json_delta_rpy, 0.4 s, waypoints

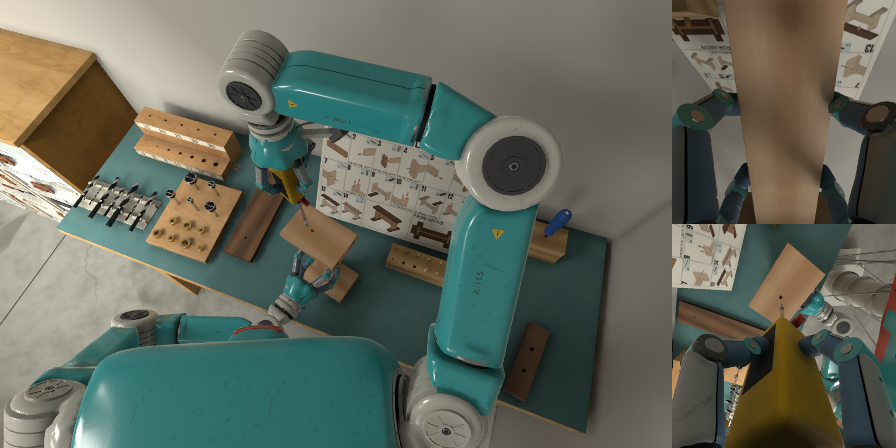R 376 -70 496, -1 0 -100, -68 74 0, 34, tips 0 -25 121, 24 0 122, 0 23 122, -24 0 122. L 369 -93 139, 79 -62 0, 44 56 -71, 79, tips 0 47 123, 45 0 122, 0 -45 122, -48 0 122. Base. Camera 28 -166 1025, 44 4 -90, -4 -100 -7

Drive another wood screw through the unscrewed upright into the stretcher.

{"right": {"position": {"x": 0.0, "y": -0.2, "z": -2.6}, "rotation": {"roll": 0.2, "pitch": -0.2, "yaw": -0.8}, "grip": 0.16, "thumb": {"thumb_x": 0.0, "thumb_y": 39.0, "thumb_z": -30.0}, "index": {"index_x": -48.0, "index_y": 2.0, "index_z": -47.9}, "middle": {"middle_x": 0.0, "middle_y": -48.0, "middle_z": -54.0}, "ring": {"ring_x": 48.0, "ring_y": 2.0, "ring_z": -48.9}}, "left": {"position": {"x": -0.4, "y": -0.4, "z": -0.3}, "rotation": {"roll": 0.8, "pitch": -0.4, "yaw": -0.1}, "grip": 0.51, "thumb": {"thumb_x": 0.0, "thumb_y": -40.0, "thumb_z": -13.0}, "index": {"index_x": -59.0, "index_y": -8.0, "index_z": -39.0}, "middle": {"middle_x": 7.0, "middle_y": 59.8, "middle_z": -38.9}, "ring": {"ring_x": 53.0, "ring_y": -5.0, "ring_z": -25.9}}, "base": {"forward": -0.6, "left": 0.1, "turn_left": -0.1}}
